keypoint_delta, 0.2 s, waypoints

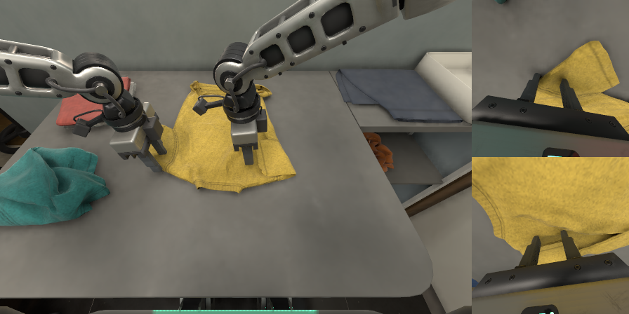R 30 367 296, 14 99 0, -1 0 100, 41. L -184 374 280, 14 99 0, 0 0 100, 41. Base. Head 0 53. Camera 1171, 0 79 61, 100 0 0

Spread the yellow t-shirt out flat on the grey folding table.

R500499500 L500500500500499496499499505 B500500500 E500500
